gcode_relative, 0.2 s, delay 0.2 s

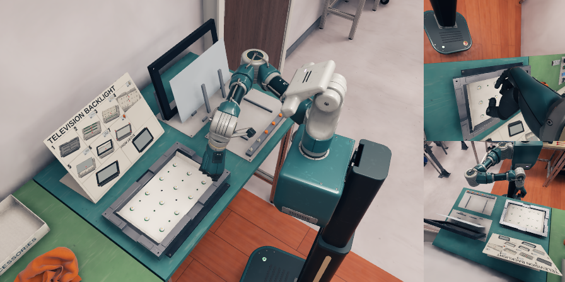R 369 -18 144, 48 -30 -83, -39 77 -50, 14, tips 17 25 106, 18 66 107, 6 43 74, -10 41 65, -21 39 59. Base. Camera 29 692 1205, 27 -59 -76, -91 -42 -1

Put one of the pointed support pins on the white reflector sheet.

G91 G1 X-5.6 Y-24.7 Z-2.3 A4.2 B3.0 C-6.5 S9.6
M100 (thumb) -0.5 -0.5 -1.0
M100 (index) 0.2 -1.9 -1.2
